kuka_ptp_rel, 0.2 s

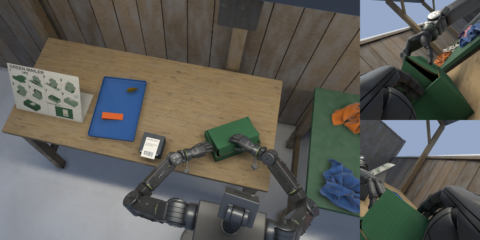R joints 37 33 -47 101 90 -31 -32, 554 18 932, 15 66 -74, 43 63 65, 45, tips 12 8 105, 17 66 105, 4 65 105, -11 64 102, -23 69 92. L joints 6 48 -23 111 -77 30 117, 508 137 872, 37 -51 -78, -40 67 -63, 45, tips 12 -11 104, 18 -68 106, 3 -70 106, -11 -68 103, -23 -70 92. Torso joints 710. Base. Camera -125 116 2594, 42 11 -90, 20 -98 -2

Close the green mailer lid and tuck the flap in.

R: PTP_REL {A1 0.41, A2 -0.58, A3 -0.12, A4 -0.79, A5 -0.01, A6 -0.11, A7 -0.13}
R: GRIP(26.4)
R: SET_thumb({thumb_x -0.5, thumb_y 1.1, thumb_z 0.3})
R: SET_middle({middle_x 0.1, middle_y -1.0, middle_z 0.2})
R: SET_ring({ring_x 0.0, ring_y 3.4, ring_z 0.1})
L: PTP_REL {A1 -0.04, A2 -0.02, A3 0.03, A4 0.00, A5 0.03, A6 0.01, A7 -0.07}
L: GRIP(29.7)
